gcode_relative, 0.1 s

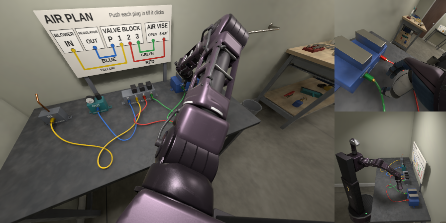R 148 -703 95, 23 -12 -97, -76 -65 -10, 30, tips 12 18 105, 20 61 105, 5 61 105, -8 34 55, -18 33 50. Base. Head -71 48. Camera 76 -80 531, 22 -63 -74, -95 -32 0

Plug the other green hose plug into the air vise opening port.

G91 G1 X-12.7 Y13.6 Z15.8 A-2.3 B-2.4 C0.7 S29.4
